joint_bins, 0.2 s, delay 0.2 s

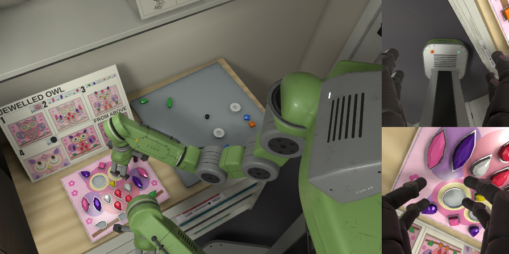R joints 10 7 26 75 127 139 41, 523 -274 54, 1 0 -100, 25 97 0, 52, tips 18 -34 147, 18 34 146, -18 34 147, -18 -34 147. L joints -32 -34 88 56 124 142 -114, 388 6 135, 0 0 -100, 0 -100 0, 126, tips 18 74 147, 18 -74 147, -18 -74 147, -18 74 147. Torso joints 741. Base. Camera 291 284 1224, 2 -54 -84, -99 -11 5

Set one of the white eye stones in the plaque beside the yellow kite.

151 104 144 138 125 131 73 105 128 128 128 128 128 128 128 128 128 128 128 128 128 128 128 128 128 128 128 255 128 128 128 128 128 128 128 128 128 128 128 128 128 128 128 128
